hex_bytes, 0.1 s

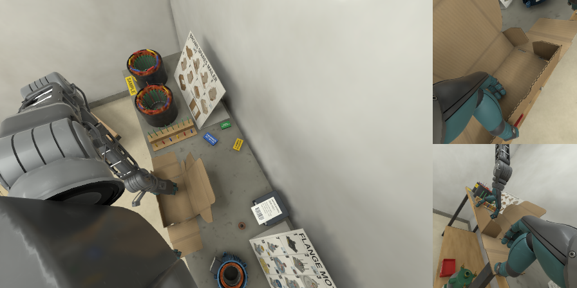R -181 877 -168, 8 89 46, 15 -47 87, 42, tips 15 18 124, 21 75 126, 4 76 126, -12 76 122. L -256 900 105, -34 94 0, -94 -34 0, 72, tips 15 -4 124, 21 -92 125, 4 -90 125, -12 -86 122. Base. Head 55 69. Camera 931, 0 93 36, 100 0 0

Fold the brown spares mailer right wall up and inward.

8067BF88480080080080D7FF7EE8008008137FA8008137FA8008138008017FF80982A7FF7FD439800800800800800800800800800800800800800800800800800
